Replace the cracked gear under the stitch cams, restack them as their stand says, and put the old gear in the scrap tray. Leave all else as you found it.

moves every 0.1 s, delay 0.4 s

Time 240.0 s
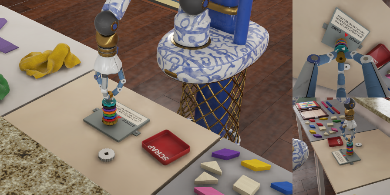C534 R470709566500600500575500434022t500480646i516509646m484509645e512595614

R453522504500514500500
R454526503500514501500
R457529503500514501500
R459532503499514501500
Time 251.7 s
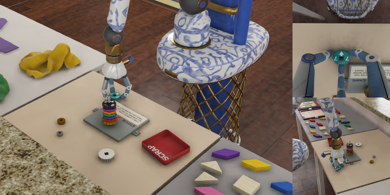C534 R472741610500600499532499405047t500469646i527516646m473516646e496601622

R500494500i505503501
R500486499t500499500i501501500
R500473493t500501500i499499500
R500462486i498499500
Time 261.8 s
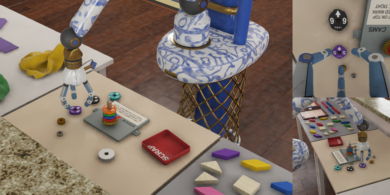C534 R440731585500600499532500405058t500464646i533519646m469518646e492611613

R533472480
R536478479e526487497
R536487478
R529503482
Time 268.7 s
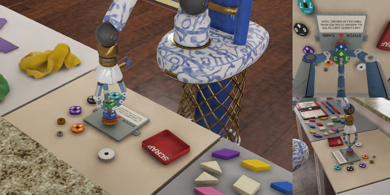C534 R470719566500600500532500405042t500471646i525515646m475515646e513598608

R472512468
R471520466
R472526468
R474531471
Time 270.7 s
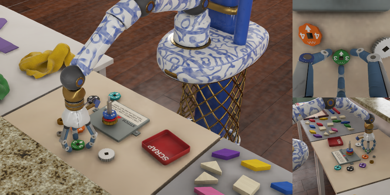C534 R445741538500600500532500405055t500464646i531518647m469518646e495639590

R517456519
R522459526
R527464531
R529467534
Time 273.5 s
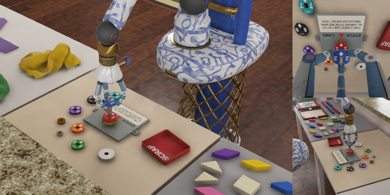C534 R470716566499600500532500405042t500471646i525514646m475514646e513599608

R522511457
R523519455
R523524457
R522529458
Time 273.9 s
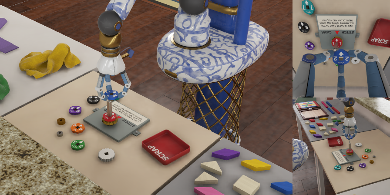C534 R473707560499600500532500405042t500471646i525514646m475514646e517595610

R520533461
R518538466e505533471
R515542471t500512496i486492494m514492494e504535473
R509541481t500504499i495497499m505497499e500531480
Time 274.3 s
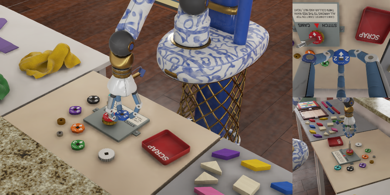C534 R483716541500600501532501405042t500471646i525514646m475514646e519604598

R505535490t500499500i501500500m499500500e498525486
R502522497t500499500i501501500m499501500e498514493
R500511500t500498500i501501500m499501500e499506497
R499504500t500498500i502501500m498501500
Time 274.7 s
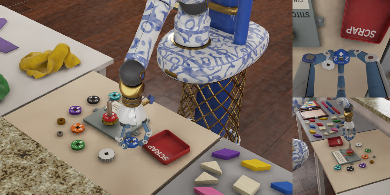C534 R490733528500600501532501405042t500471646i525514646m475514646e520618585

Rt500495500i504502500m496502500
Rm496503500
Ri504502500
R500499501
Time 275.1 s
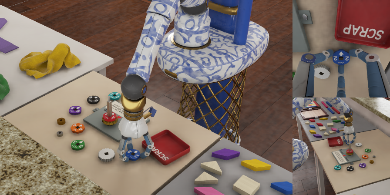C534 R490741526499600500532500405047t500468646i527516646m473515646e520626581

R500493501
R500485501
R497471506
R493460513
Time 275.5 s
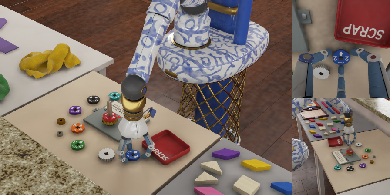C534 R490741526499600500532500405056t500464646i531518646m469518646e520626581

R489456522
R485460528
R483463533
R481465537
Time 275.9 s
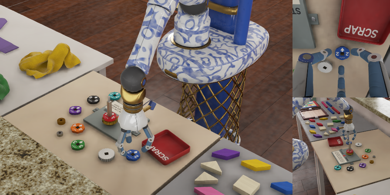C534 R490732528499600500532500405057t500464646i532518646m469518646e520621584

R480469539
R479473540
R478479542
R478487542
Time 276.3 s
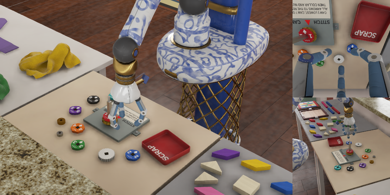C534 R483715540499600499532499405057t500464646i532518646m469518646e520607595

R481503535
R487519524
R493531512e491510491
R498536504
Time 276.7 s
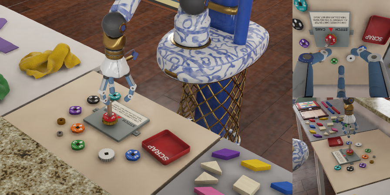C534 R475705558499600499532499405057t500464646i532518646m469518646e518596608

R500538500
R500537500
R500533500
R500527500t500502500i498499500m502499500
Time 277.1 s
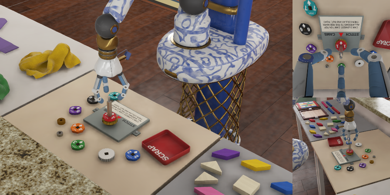C534 R470714566500600500532500405057t500464646i532518646m469518646e514596610

R500517500t500505500i496498500m504497500
R500509500
R500504500t500505500i496498500m504497500
Rt500505500i496498500m504498500
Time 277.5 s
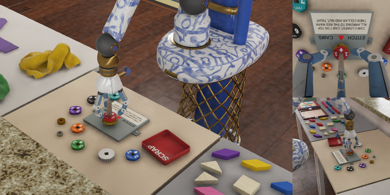C534 R470729566500600500532500405057t500464646i532518646m469518646e509604604

Ri496498500
Rt500503499i496498499m504498499
R500497500t500509497i489493496m512493496
R500486500t500515494i481489491m519489491
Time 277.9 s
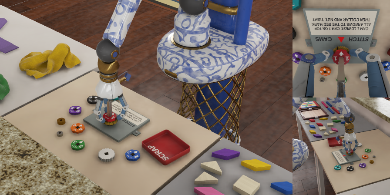C534 R470733566500600500532500405047t500469646i528516646m473515646e507607602

R500474500t500516494i480489491m520488491
R500464500m519489491
R501460500
R501459500
R502463500
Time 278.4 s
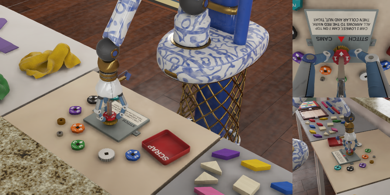C534 R470732566500600500532500405043t500471646i526515646m475515646e508605603

R510475500
R521489501
R534504501
R543515500
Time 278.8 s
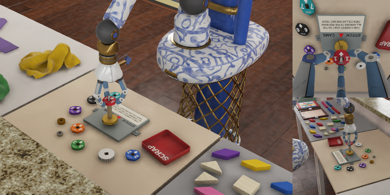C534 R470715566499600500532500405042t500471646i525514646m475514646e514597609

R546522500
R545526501
R543529501500500499500e514505485
R541532500
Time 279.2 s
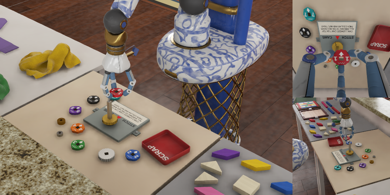C534 R478709567499600500532500405042t500471646i525514646m475514646e520592613

R536535500
R532538501t500511496i486492495m514491494
R522536501t500504499i495497499m505497499
R513531500t500499500i501500500m499500500
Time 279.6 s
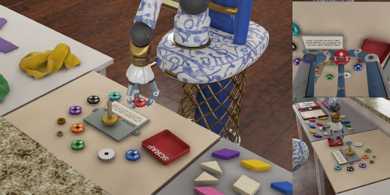C534 R496718567499600500532500405042t500471646i525514646m475514646e526593609

R505520500t500499500i501501500m499501500
R501510500t500498500i501501500m499501500
R500503500t500498500i502501500m498501500
Rt500495500i504502500m495503500
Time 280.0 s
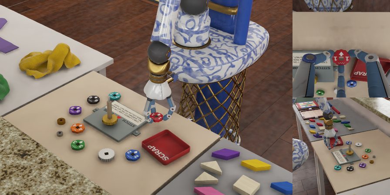C534 R511735567500600500532500405043t500471646i526514646m475514646e528599599

Rt500494500i505503500m495503500
Rt500493500i506504500m494504500
Ri505504500
R500494500t500493500i507505500m494504499
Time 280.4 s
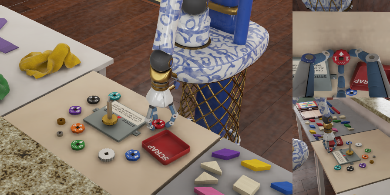C534 R512741567500600500532500405047t500468646i528515646m473516647e527603595

R498485500i506504501m495503500
R491470500t500498500i502501500m498501500
R482458500t500502500i499499500m501499500
R471455500i497498500m502499500
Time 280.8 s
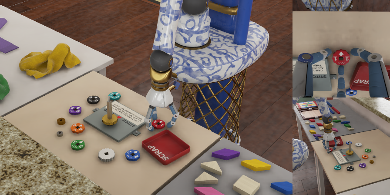C534 R512741567500600500532500405059t500462646i532518646m467519646e527603595

R461460500
R454465500
R451469500
R449474500
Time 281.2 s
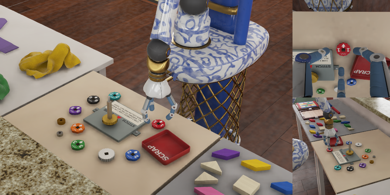C534 R509729567500600500532500405068t500458646i537521646m464521646e528596603

R448479499
R455490499
R466503499
R481520500
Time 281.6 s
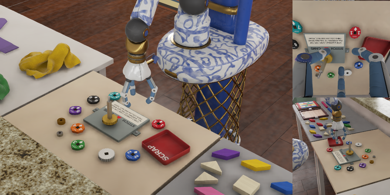C534 R490714567500600500532500405064t500460646i534520646m465520646e524592612

R493533500e490516484
R499541500
R500543499
R500539500
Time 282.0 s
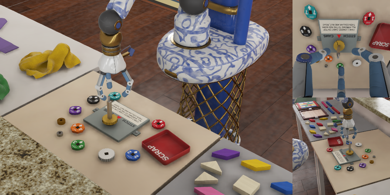C534 R472709566501600500532500405064t500460646i534520646m465520646e515595612

R501533500t500502500i498499500m502499500
R501521500t500504500i496498500m507496500
R500511500t500504500m504498500
Rt500504500i496498500m504498500
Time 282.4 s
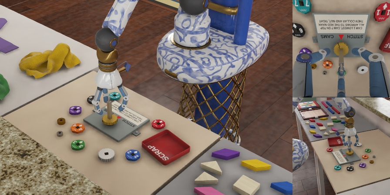C534 R470726566501600500532500405064t500460646i534520646m465520646e510603604

Rt500504500i496498500m504498500
R500500500t500504500i496498500
Rt500501500i500499500m500499500
Rt500505499i492495498m506496498
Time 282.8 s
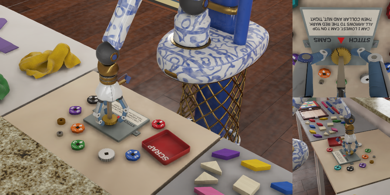C534 R470736566500600500532500405056t500463646i531518646m470518646e506608601

Rt500512496i485491494m514491494
R500498500t500516494i479488491m520488491
R500489500m519489492
R500479500t500515495
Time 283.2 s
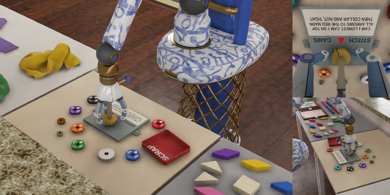C534 R470736566500600500532500405051t500466646i529517647m471517646e506609601

R500471501
R500466501
R500463500
R500464500
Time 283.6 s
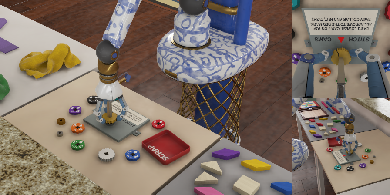C534 R470733566500600500532500405048t500467646i527516646m473516645e507607601

R500465500
R502469500
R510478495
R519489489500501500500
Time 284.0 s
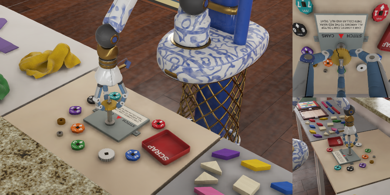C534 R470718566500600499532500405048t500468646i527516646m473516645e512600607

R530499483500503500500
R538506479500504500500
R543511477500504500500
R543514477500504499500e519505483
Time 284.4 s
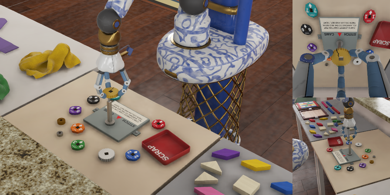C534 R473707565500600500532500405048t500468646i527516646m473516645e516594612

R542516478500504499500
R541517478500504500500
R540519478500504500500
R539521478499503499500
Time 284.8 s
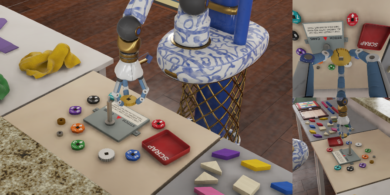C534 R489710556499600500526500403048t500468646i527516646m473516645e523594608

R539525479499503499500
R535527481500504500500
R526526486500503500500
R516524492499502500500
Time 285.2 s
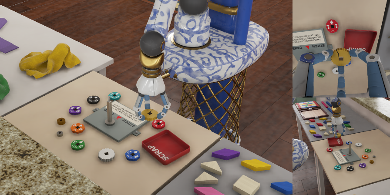C534 R506718546499600500520500402048t500468646i527516646m473516645e531598600

R508517497
R503509499
R500503500
hold
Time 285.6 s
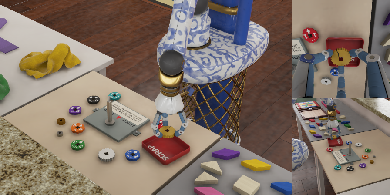C534 R519729539500600500516500401048t500468646i527516646m473516645e537605591

hold
hold
R500504500
R500509500t500511496i485492494m514492495
